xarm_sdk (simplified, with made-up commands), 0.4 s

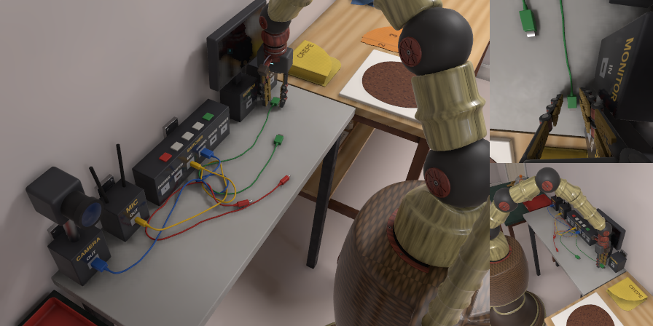R 591 -341 26, 1 -8 -100, 99 16 0, 37. Base. Camera 49 683 910, 38 -60 -71, -85 -53 0
arm.set_servo_cartesian([590.8, -340.6, 26.3, -179.8, 4.5, 99.2])
arm.set_gripper_position(238)
base.move(0.0, 0.0, 0.0)

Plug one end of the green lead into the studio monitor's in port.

arm.set_servo_cartesian([590.2, -340.3, 23.5, -179.8, 4.6, 99.3])
